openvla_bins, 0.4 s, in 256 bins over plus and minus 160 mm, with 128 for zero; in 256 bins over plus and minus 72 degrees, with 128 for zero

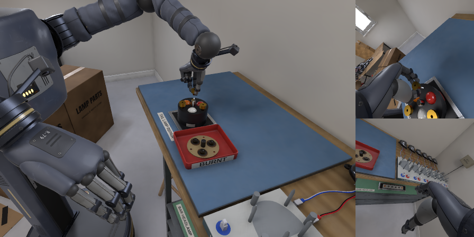R -135 117 328, -1 81 59, 98 11 -14, 96, tips 15 -12 123, 21 106 124, 4 106 125, -13 107 122, -28 104 102. L 64 -109 777, -1 81 59, 31 56 -77, 16, tips 14 -31 124, 24 -61 125, 6 -63 125, -10 -43 56, -22 -42 51. Base. Camera 497, 1 -81 -59

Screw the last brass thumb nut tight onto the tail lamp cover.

128 128 128 128 128 128 255 128 128 128 128 128 128 128 128 128 128 128 128 128 128 128 128 132 133 128 127 127 2 128 128 128 128 128 128 128 128 128 128 128 128 128 128 128 128 128 128
